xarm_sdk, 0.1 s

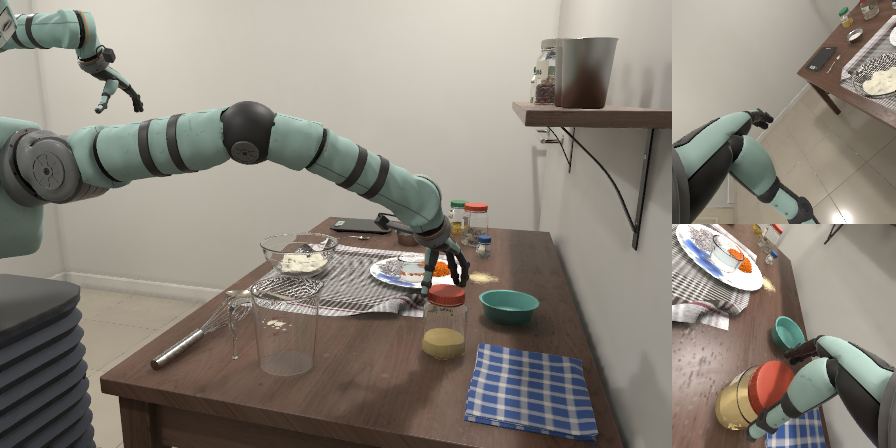R 325 -805 128, 0 0 -100, 85 -53 0, 81, tips 13 -11 103, 18 89 104, 3 90 105. L 438 -45 424, 0 0 -100, -100 0 0, 81, tips 13 31 89, 17 -110 90, 3 -111 91. Camera -612 -887 468, 93 28 -24, 29 -96 0
right.set_servo_cartesian([324.6, -805.5, 127.7, -179.9, 0.0, 57.7])
right.set_gripper_position(850)
right.move_thumb(12.6, -10.6, 103.2)
right.move_index(17.8, 89.1, 104.2)
right.move_middle(3.4, 89.7, 105.2)
left.set_servo_cartesian([437.9, -44.6, 423.9, 179.9, 0.1, -90.0])
left.set_gripper_position(850)
left.move_thumb(12.8, 30.8, 89.0)
left.move_index(17.5, -110.1, 90.0)
left.move_middle(3.2, -111.0, 91.0)

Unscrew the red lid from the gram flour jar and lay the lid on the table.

right.set_servo_cartesian([324.8, -805.6, 120.6, -179.9, 0.0, 57.7])
right.move_thumb(12.6, -10.3, 103.3)
right.move_index(17.8, 89.0, 104.3)
right.move_middle(3.4, 89.6, 105.3)
left.set_servo_cartesian([437.6, -44.3, 424.0, 180.0, 0.0, -90.0])
left.move_thumb(12.6, 31.0, 88.7)
left.move_index(17.5, -110.2, 90.0)
left.move_middle(3.3, -110.8, 90.3)
